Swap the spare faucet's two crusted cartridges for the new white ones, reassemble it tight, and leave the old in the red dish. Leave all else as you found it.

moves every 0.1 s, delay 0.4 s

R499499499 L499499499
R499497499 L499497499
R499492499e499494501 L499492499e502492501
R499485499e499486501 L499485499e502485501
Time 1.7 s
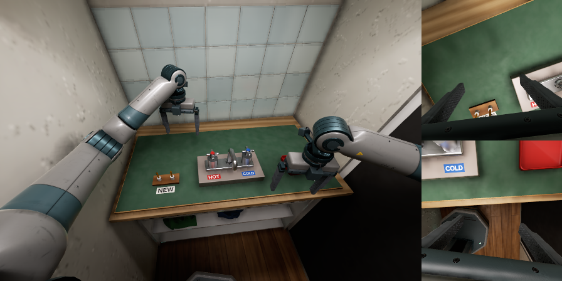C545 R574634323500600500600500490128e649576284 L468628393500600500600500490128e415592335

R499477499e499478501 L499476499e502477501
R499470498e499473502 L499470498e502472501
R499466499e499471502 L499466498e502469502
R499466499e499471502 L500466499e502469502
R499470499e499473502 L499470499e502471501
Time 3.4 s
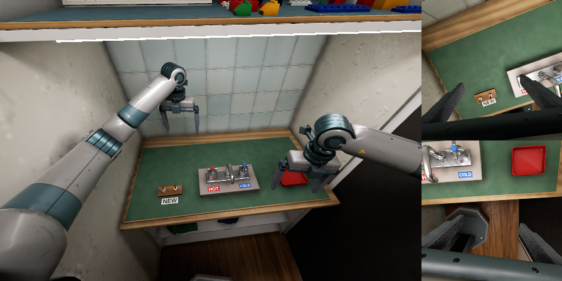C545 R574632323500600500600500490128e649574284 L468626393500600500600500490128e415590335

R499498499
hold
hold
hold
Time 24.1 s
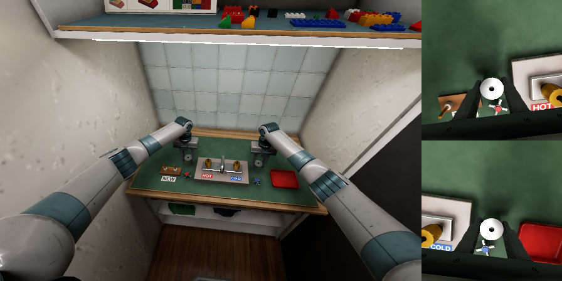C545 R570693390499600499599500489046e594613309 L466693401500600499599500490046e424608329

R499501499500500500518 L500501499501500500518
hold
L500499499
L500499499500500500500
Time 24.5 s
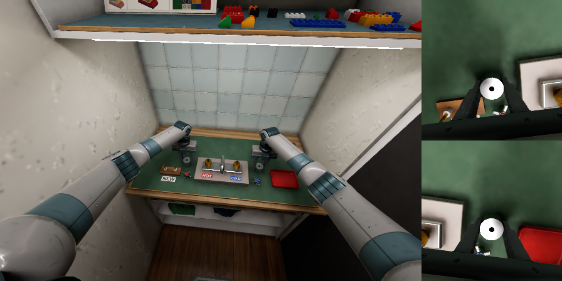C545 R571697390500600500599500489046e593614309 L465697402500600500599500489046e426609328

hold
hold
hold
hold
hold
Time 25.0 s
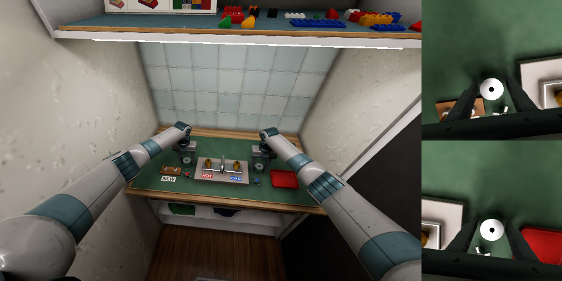C545 R571698391500600499599500489064e592614309 L465698402500600500599500489064e426609328

R500492498e501494503 L500491498
R500484498501502500500 L500483498500503500500
R501471499501515500500 L499471499500515500500
R499463498500531500486 L501463498500530500486
R492462498500547500500 L508462496500546500500
R483466497500558500500 L516467492500558500500
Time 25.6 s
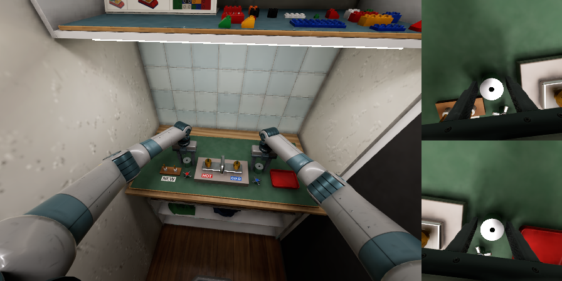C545 R571697391500600500599500489064e594613309 L466697402500600500599500489064e425609328

R474471495500564500500 L524472490500564500500e503482511
R469474495499567500500 L530475488499567500500e507482510
R466475494499568500500 L533476487500568500500e511482512
R464476494500568500500 L535477486500568500500
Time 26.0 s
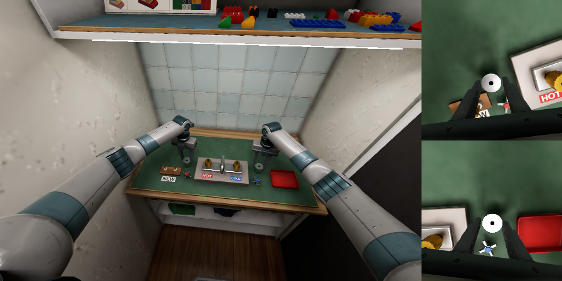C545 R570686391500600500589500455050e595613309 L467686401500600501590500456050e420605330

R463477494500568500500 L536477486500568500500
R463477494500568500500e464507504 L536478486500568500500
R462479494500568500500e461506504 L536478486500568500500
R462481494500567500500e458506504 L535480487500567500500
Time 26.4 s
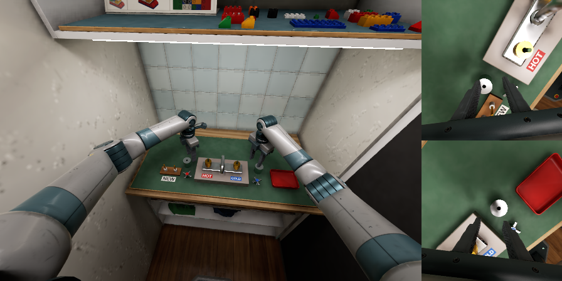C545 R558677389500600500526500403050e588617309 L478677398500600500526500403050e421599333

R463488494500562500500e457507502 L534486487500562500500
R468498495500554500500e461507500 L530496488500553500500
R478518496500536500500 L521515492500536500500
R489534497500520500500 L512533495
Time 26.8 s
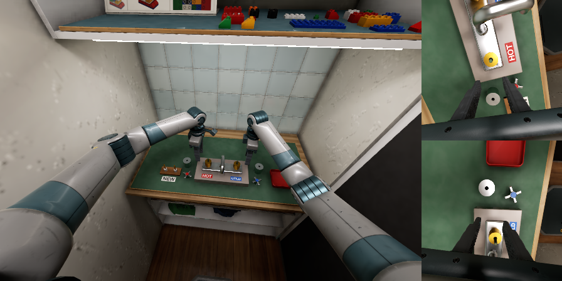C545 R546670388500600500452500412050e576620309 L489671394500600500452500412050e426594336

R496539498 L503539497
R500534498500502500500 L501535498
R500524499 L500524499
R500516498 L500517499
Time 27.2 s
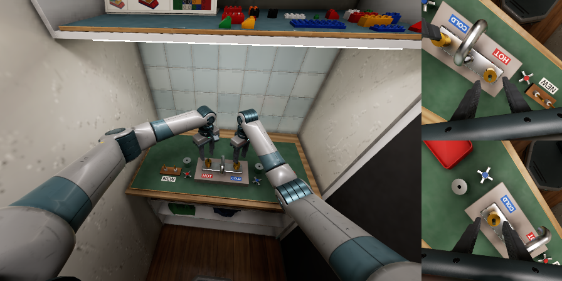C545 R538674387500600500417500444050e566623308 L497673391500600500417500444050e432594337

R500509498 L500509499
R500504498500500500460 L500504498500500500460
R500501499500500500460 L500500498500500500460
R500500499500500500461 L500499499500500500464
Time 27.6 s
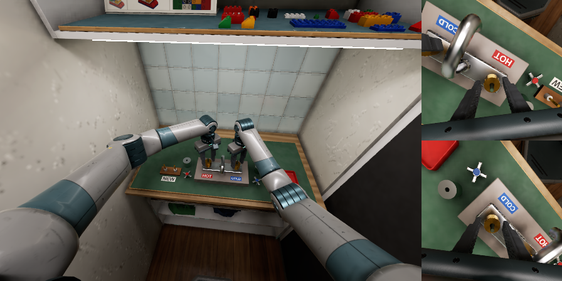C545 R538683387500600499416500446050e564625306 L497683391500600500416500446050e434599335

hold
hold
hold
R500499499500476500500 L500499499500477500500
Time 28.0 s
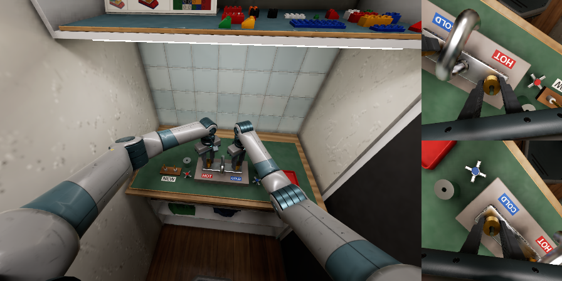C545 R538685387500600499416500446035e564626306 L497685391500600500416500446035e435599335

R500499499501453500500e515491508 L500499499500453500500
R500499499501434500500 L500499499500434500500
R500499499501428500500 L500499499500428500500e506508496
R500499499501426500500 L500499499500425500500
R500499499501425500500 L500499499500425500500
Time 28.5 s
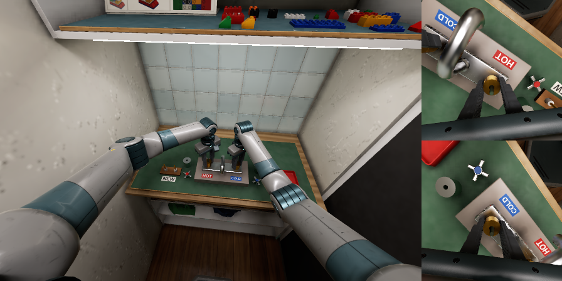C545 R538685387500600499436500423035e566625307 L497685391500600500436500423035e435600335

R500499499500423500500 L500499499500423500500
R500499499500422500500e517483510 L500499499500422500500
R500499499500421500500 L500499499500421500500e509510495
R500499498500421500500 L500499499500421500500
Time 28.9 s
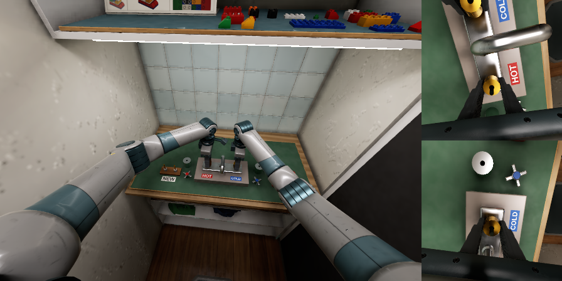C545 R538685387500600500514500401035e573621309 L497685391500600500513500401035e436603333

R500499498500421500500 L500499499500421500500
R500499498500421500500 L500499499500420500500
R500499498500420500500 L500499499500420500500
R500499498500420500500 L500498499500420500500
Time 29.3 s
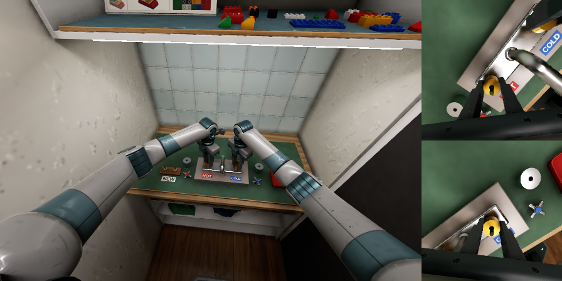C545 R538685387501600500579499439035e578616312 L497685391500600500579500439035e437607331

R500499498500420500500 L500498499500420500500e512511493
R500499498500421501500 L500498499500420500500
R500499498500421500500e506483509 L500498499500420500500
R501499498500421500500 L500498499500421500500
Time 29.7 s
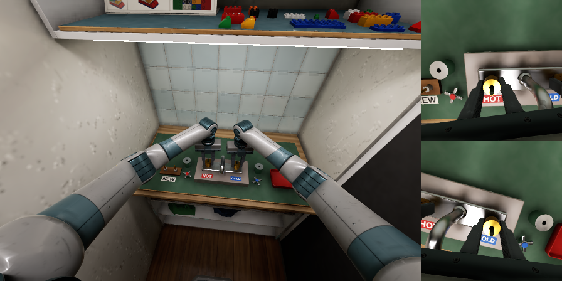C545 R537684387500600500594499534035e582612314 L497684391500600500594500534035e440612328

R501499498500421500500 L500498499500421500500
R501498498500422500500 L500498499500422500500
R501498498500423500500 L500498499500423500500e517510491
R501498499500423500500 L500498499500423500500
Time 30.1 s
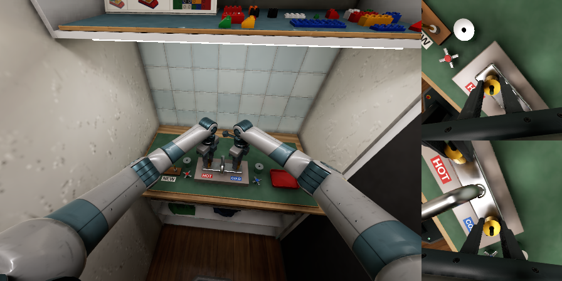C545 R537684387500600500543500590035e585607317 L497684391500600500542500591035e443617325

R501498499500437500500 L500498499500437500500
R501499499500460500500 L500498499500460500500
hold
hold
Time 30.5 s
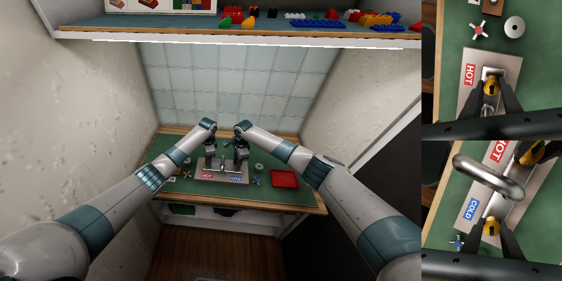C545 R537684387500600500449500586035e587603318 L497684391500600500449500586035e448621321

hold
hold
R501499499500500500511 L500499499500500500511
hold
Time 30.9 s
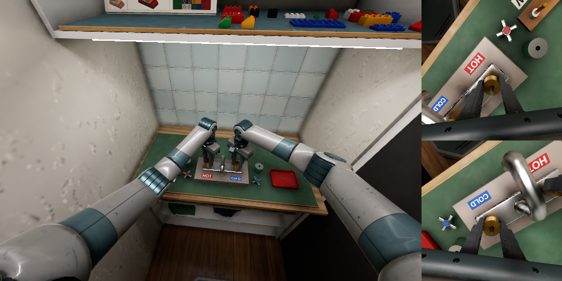C545 R537684387500600500430500571035e588601319 L497684391500600500430500571035e451623320

hold
R499498499
R499498499500506500500 L499499498500506500500
R499498499500527500500 L499499498500527500500
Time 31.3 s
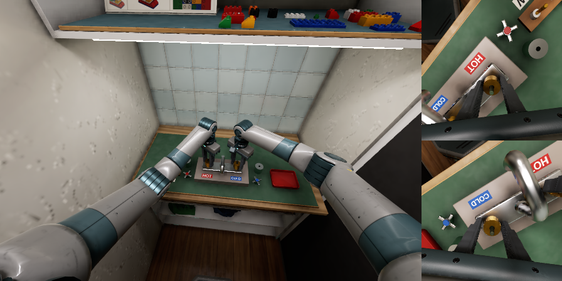C545 R538684387500600500429500571046e588601319 L497684391500600500429500571046e451622320

R499498499500551500500e493505499 L499498498500550500500e489488510
R499499499500567500500 L500498499500567500500
R500499499500573500500 L499499499500573500500
R500499499500576500500 L499499498500576500500
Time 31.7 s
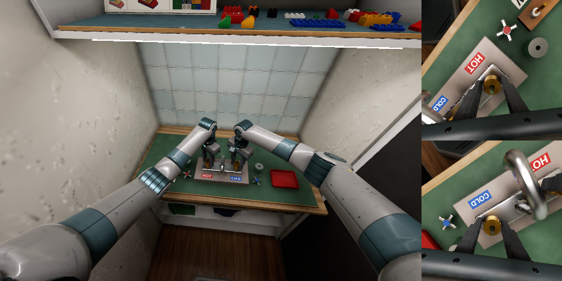C545 R538684387500600500436500577046e588601319 L497684391500600500436500577046e450622320

R500499498500578500500 L499499499500578499500e487483513
R500499498500579500500 L499499498500579499500
R500499498500579500500 L500498499500579500500
R499499499500580500500e488511496 L500499498499579500500
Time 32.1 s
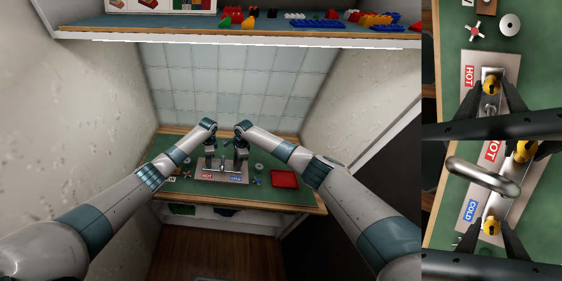C545 R538684387500600500508500600046e587605317 L497684391499600500508500600046e445619323

R499499499500580500500 L500498499500579500500
R500499499500580500500 L499499499500579500500
R501499499499579500500 L499499499500580500500
R500499498500579500500 L500499499500580500500e496483511
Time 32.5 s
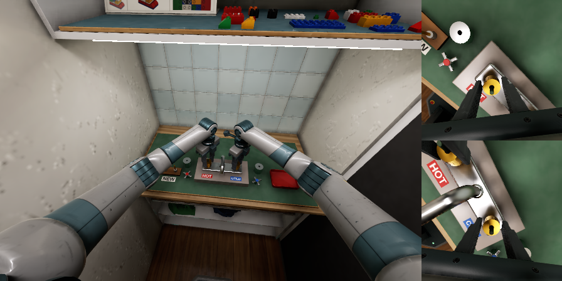C545 R538684387500600500582500557046e584610315 L498684391500600501583500556046e441614327

R500499498500579500500 L499499499500580500500
R500499498500580500500e484512495 L499498499500579500500
R500499499500580500500 L500498498500579500500
R500499498500578500500 L500498498500578500500
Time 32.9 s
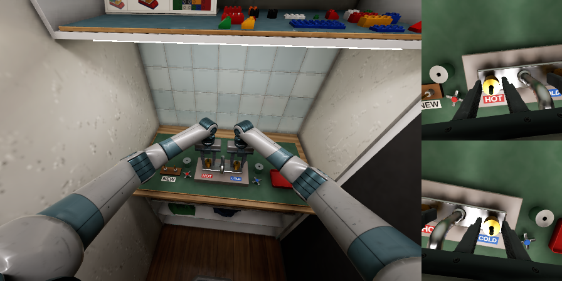C545 R537684387500600500592500461046e580614313 L497684391500600501592500460046e438610329

R500499499500577500500 L500499498500577500500
R500499498500576500500 L500499499500576500500
R500499499500576500500e479509496 L500499499500576500500
R500500498500576500500 L500499499500576500500
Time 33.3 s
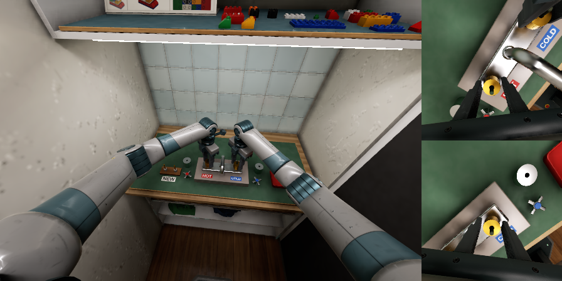C545 R538684387500600500527500404046e576619310 L497684391500600500527500404046e436605332

R501499499500575499500 L500498499500575500500e502486507
R500499498500558499500 L500499498500559500500
R500499498500534499475 L499498499501535500475
R500499499500499500500 L500499498500499500500
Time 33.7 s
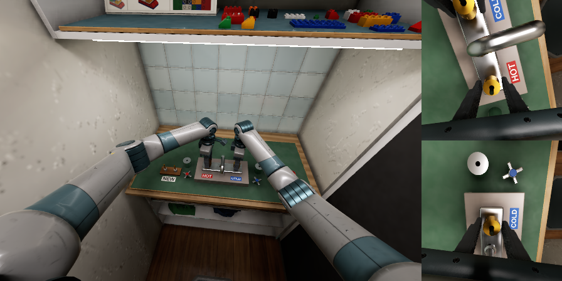C545 R538684387499600500445500417046e570623307 L498684391500600500445500416046e435601334

R500499499500466500500 L500499499500465500500
R500499499500442500500e517488509 L500499499500442500500
R501499499500430500500 L500498499500430500500
R500499499500426500500 L500498499500426500500
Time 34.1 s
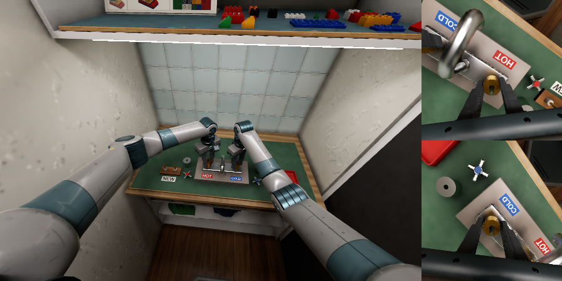C545 R538684387500600500422500438035e565625306 L497684391500600500421500438035e435598335

R500499499500425500500 L500498499500425500500e507509495
R500499499500424500500 L500498499500424500500
R500499499500422500500 L500498499500422500500
R500499499500421500500e515483510 L500498499500421500500
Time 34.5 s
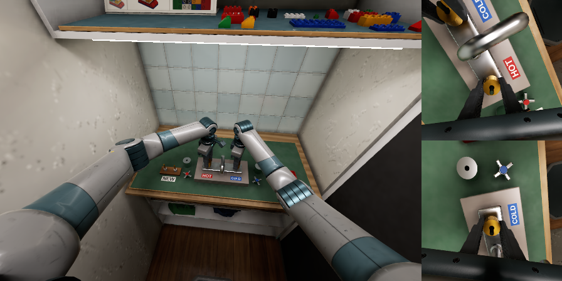C545 R537684387500600500475500403035e571622308 L497684391500600500476500403035e435602334

R500499499500421500500 L500498499500421500500
R500499499500421500500 L500498499500421500500e509511494
R500499499500421500500 L500498498500420500500
R500499499500420500500 L500498498500420500500
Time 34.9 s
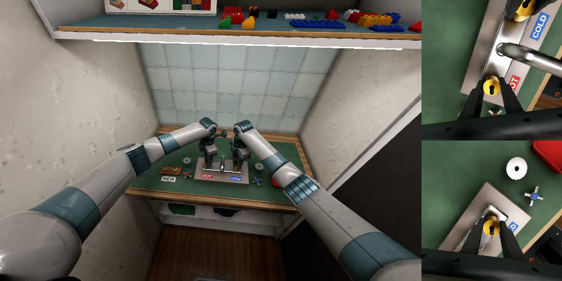C545 R537684387500600500558500419035e577618311 L497684391500600500558500419035e436606332

R500499499500420500500 L500498498500420500500
R500499499500420500500e509482510 L500498498500421500500e512511493
R500499499500420500500 L500498498500421500500
R500499499500421500500 L500498498500420500500
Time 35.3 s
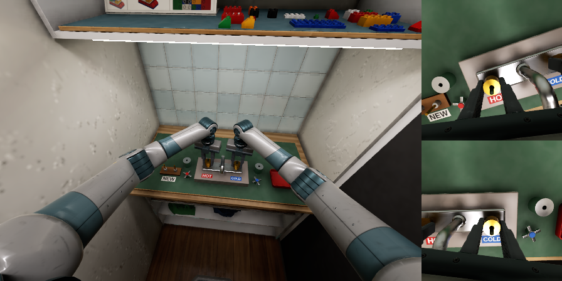C545 R537684387500600500600500506035e581613314 L497684391500600500600500506035e438610329

R500499499500421500500 L500498499500420500500
R500499499500421500500 L500498499500421500500
R500499499500422500500 L500498499500422500500e517510491
R500499499500423500500 L500498499500423500500
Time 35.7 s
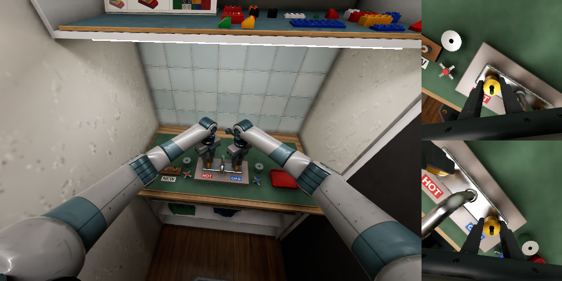C545 R537684387500600500567500575035e585608316 L497684391500600500567500574035e441615326

R500499499500422500500 L500498499500422500500
R500499499500431500500 L500498499500431500500
R500499499500453500500 L500499499500453500500e512503496
hold
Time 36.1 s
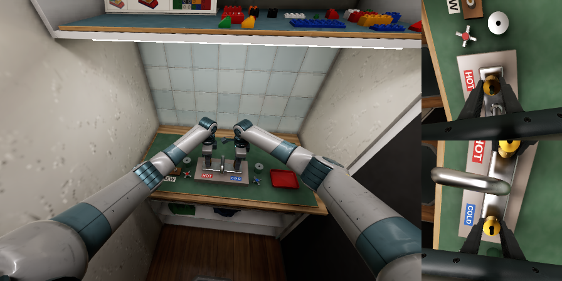C545 R537684387500600500485500599035e587603318 L497684391500600500485500599035e446619323

hold
R500499499
hold
R500499499500500500511 L500499499500500500511
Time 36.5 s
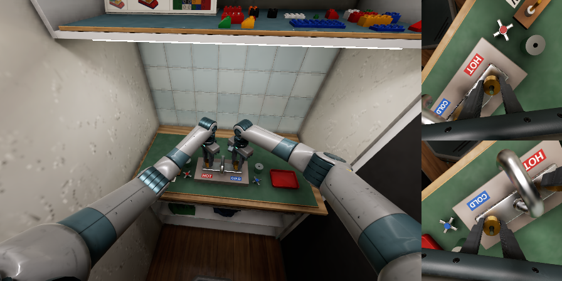C545 R537684387500600500431500573035e588601319 L497684391500600500431500573035e450622320

hold
hold
hold
R500498498500501500500 L500498498500501500500
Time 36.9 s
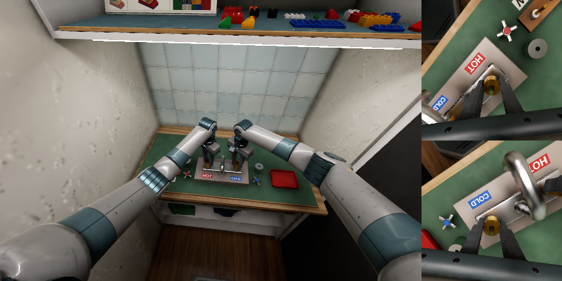C545 R537684387500600500430500571040e588601319 L497684391500600500430500571036e450622320

R500498498500520500500 L499498498500520500500
R500499498500544500500e495504499 L499499498500544500500
R499499499500563500500 L499499499500563500500
R499499499500572500500 L499499499500572500500
